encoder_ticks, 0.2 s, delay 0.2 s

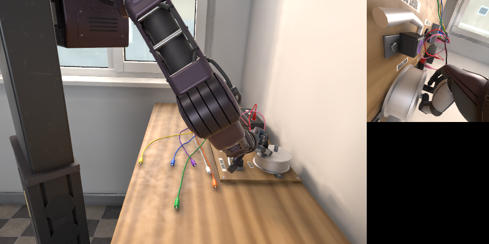R joints 1 47 -42 86 -86 -25 65, 475 -293 74, 78 -47 -40, 55 83 10, 11, tips 14 23 90, 14 57 92, 6 36 60, -8 34 53, -18 33 48. Torso joints 818. Base. Camera -184 -641 420, 60 71 -36, 77 -64 3
2057,2586,1570,3024,1071,1761,2784,11,14,23,90,14,57,92,6,36,60,-8,34,53,-18,33,48,818,0,0,2048

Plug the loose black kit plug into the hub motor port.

2033,2593,1578,3059,1102,1750,2745,11,14,23,91,15,56,92,5,37,64,-8,34,55,-18,33,49,818,0,0,2048
